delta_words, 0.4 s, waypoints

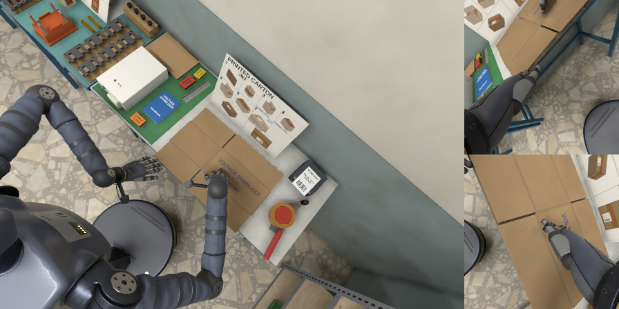R 51 1077 144, -4 91 -40, 14 40 90, 30, tips 55 104 75, 27 141 100, -5 157 97, -18 145 97, -39 122 87. L -260 1112 199, -11 99 -8, -81 -14 -57, 28, tips 55 -104 74, 27 -142 99, 7 -152 104, -17 -145 97, -40 -123 85. Base. Camera 1969, 12 95 28, 99 -13 0

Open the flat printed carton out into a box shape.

R left 19 down 7 away 8 tipnear 3 cw 2 tipleft 1 close 4t499500500i500502497m515492510l500501498 L left 14 up 6 away 9 tipaway 1 ccw 1 tipright 1 open 1t500500500i500498498m496499498r500500500l500499500 B500500500
